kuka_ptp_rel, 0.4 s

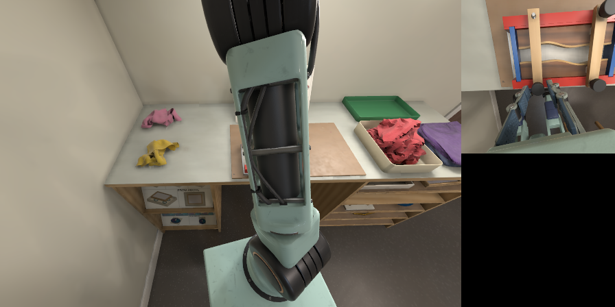R joints -22 23 -46 128 27 39 137, 380 -114 99, 0 0 -100, 1 -100 0, 44. Torso joints 378. Base. Camera -6 117 669, 62 -15 -77, -24 -97 0

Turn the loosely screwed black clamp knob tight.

PTP_REL {A1 10.16, A2 -3.06, A3 12.11, A4 0.12, A5 -8.32, A6 -2.12, A7 -43.70}
